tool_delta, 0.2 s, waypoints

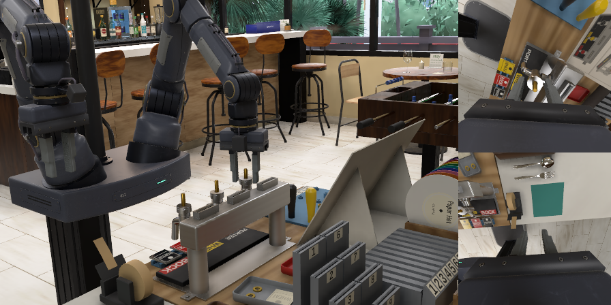R -319 268 965, 0 100 0, -64 0 -77, 30. L 23 407 1305, 0 100 0, 94 0 -34, 42. Base. Camera 579, -1 25 97, 100 4 0

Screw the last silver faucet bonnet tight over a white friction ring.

R500500500 L500500500500500445500
